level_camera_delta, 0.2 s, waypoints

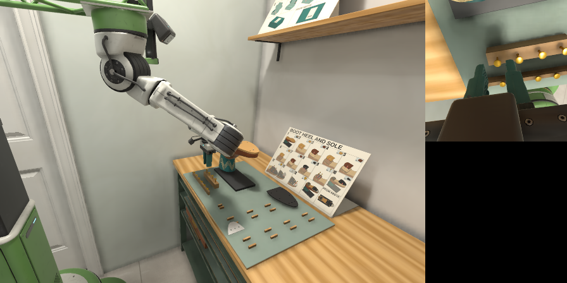R -19 472 942, 0 100 0, 44 0 -90, 27. Base. Camera 1365, 1 35 94, 100 -2 0

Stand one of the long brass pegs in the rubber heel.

R500500500500500500497 B500500500
